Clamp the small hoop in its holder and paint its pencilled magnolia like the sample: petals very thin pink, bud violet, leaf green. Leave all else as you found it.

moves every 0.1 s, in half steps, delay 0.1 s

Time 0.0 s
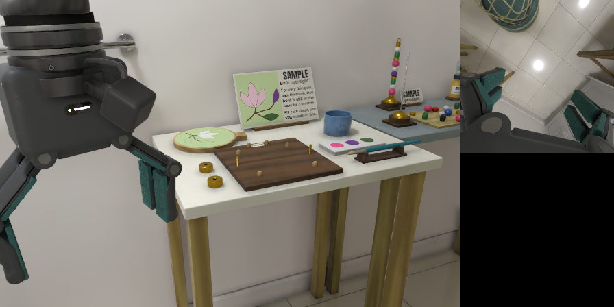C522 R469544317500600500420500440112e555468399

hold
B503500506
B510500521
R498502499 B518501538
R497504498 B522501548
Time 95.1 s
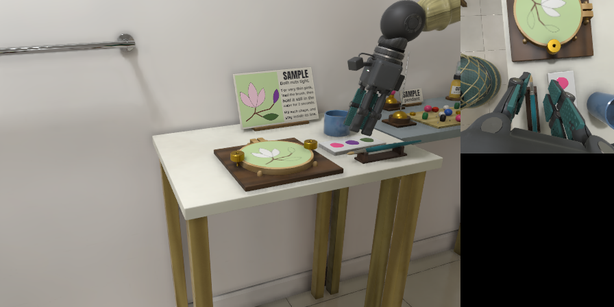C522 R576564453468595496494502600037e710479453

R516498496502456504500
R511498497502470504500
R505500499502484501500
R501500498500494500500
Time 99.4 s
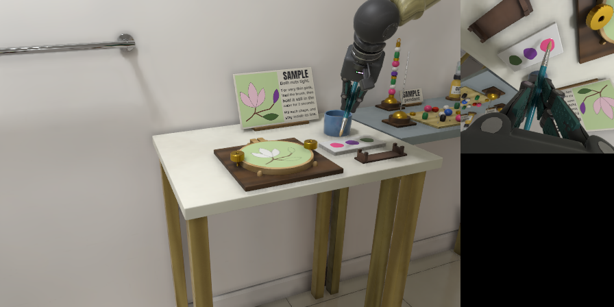C522 R574555476503580560405483528011e673447457

R472492500538466476500e418470500
R473500498535468477500
R479510496526474483500
R487516494516484489500
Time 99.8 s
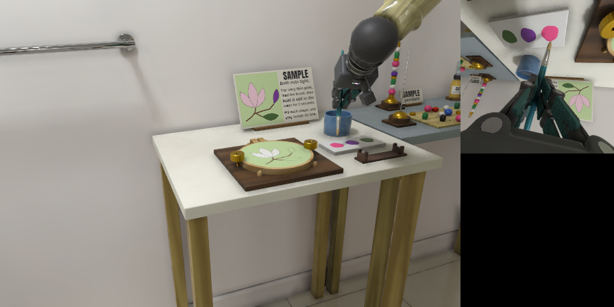C522 R568554475498561579400497500011e656441457

R495512497508492495500
hold
hold
hold
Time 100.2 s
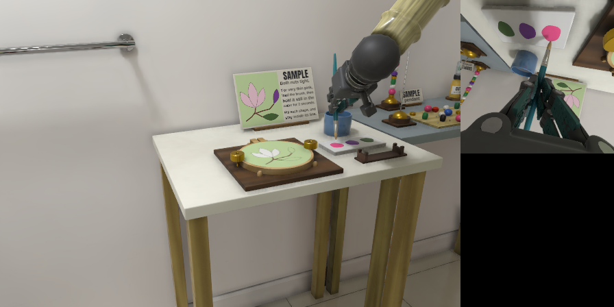C522 R567556475496557582400500495011e653442457

hold
R500500500
R500504500
R500508500
R500508500
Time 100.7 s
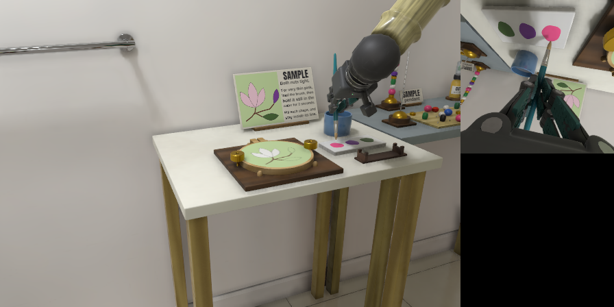C522 R567557475496557582400500495011e652442458

R500506500
R499506497
R499506497
R498506499
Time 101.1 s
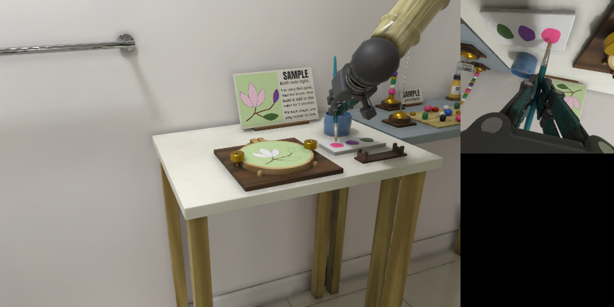C522 R567558475496557582400500495011e651443458

R500504500
R500504500
R500506500
R498506499
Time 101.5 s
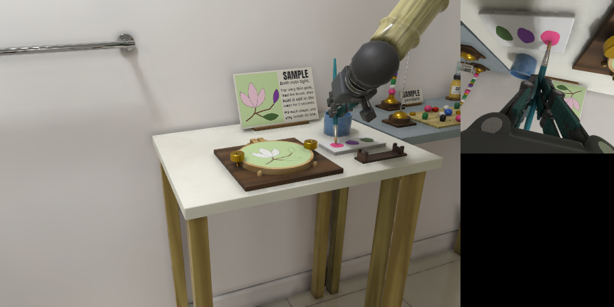C522 R567560475496557582400500495011e651444458

R500500500
R500500500
hold
hold
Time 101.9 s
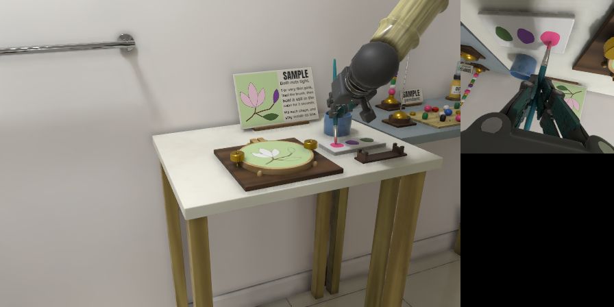C522 R567560475496557582400500495011e651443458

hold
hold
hold
hold
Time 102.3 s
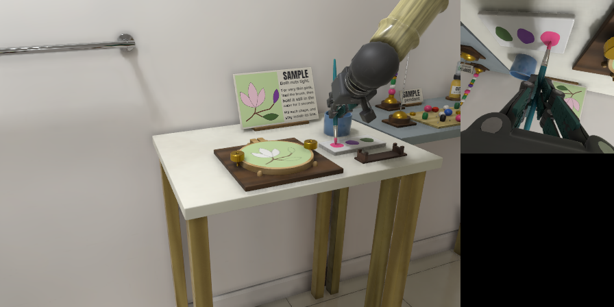C522 R567560475496557582400500495011e651443458

hold
hold
hold
hold
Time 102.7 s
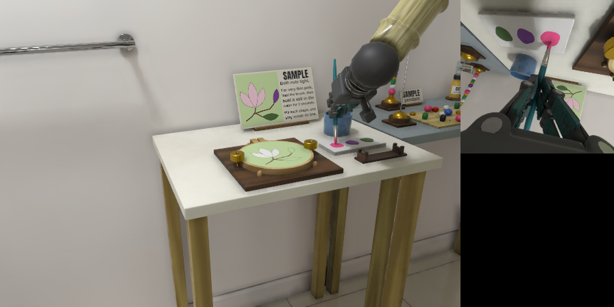C522 R567560475496557582400500495011e651443458

hold
hold
R499502497
hold
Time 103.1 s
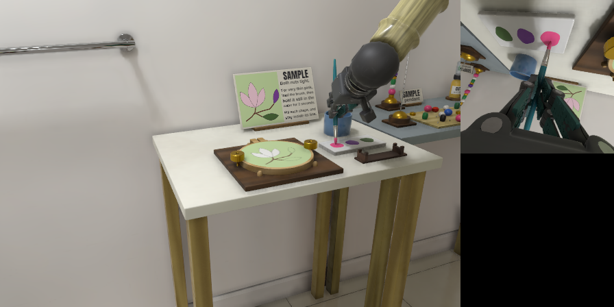C522 R567560475496557582400500495011e651443458

R498500499
hold
hold
hold
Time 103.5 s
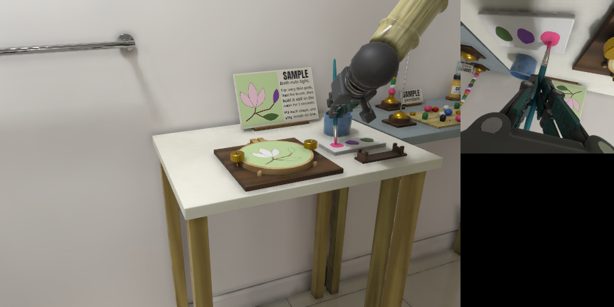C522 R567560475496557582400500495011e650443458

hold
hold
hold
R500502500
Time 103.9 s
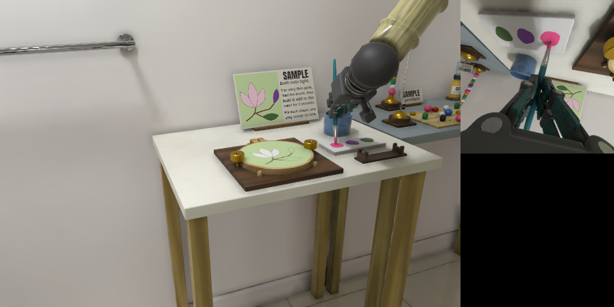C522 R567560475496557582400500495011e650443458

hold
hold
R498478499
R500450500
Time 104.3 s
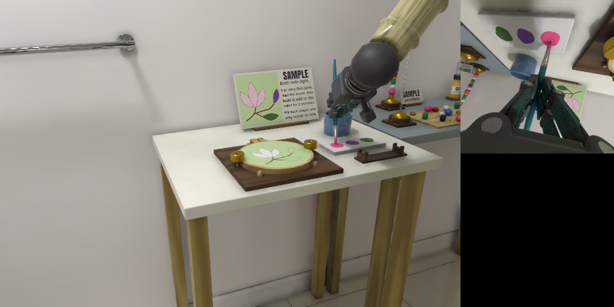C522 R567558475496557582400500495011e651442458

R504422512500502500500e551462474
R511412528500506500500e563464473
R522438565500510500500e562482482
R532474599500514500500e550504495
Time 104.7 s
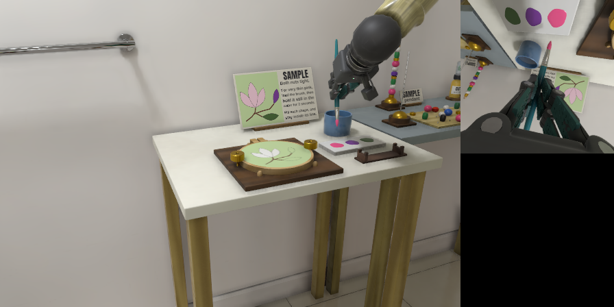C522 R570543482499558582400500499011e663436453

R536496615500516500500e542518504
R536504611501514498500e529522506
R528522585503510499500
R520542556502508501500
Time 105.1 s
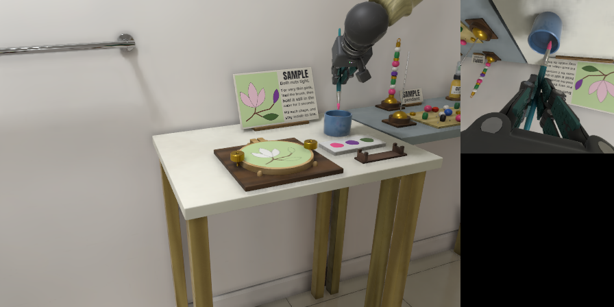C522 R577544504507558581400500508011e670440454

R510552527
R502546508
R499526497
hold
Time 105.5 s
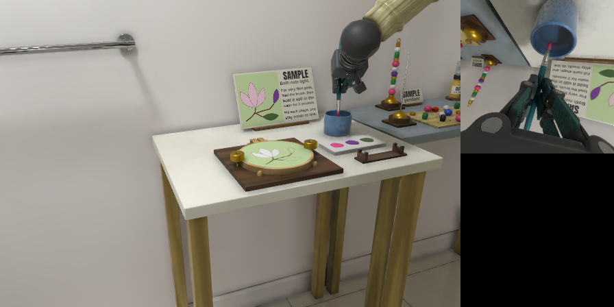C522 R578553508509557581401500511011e667444457

R499500497
hold
hold
hold
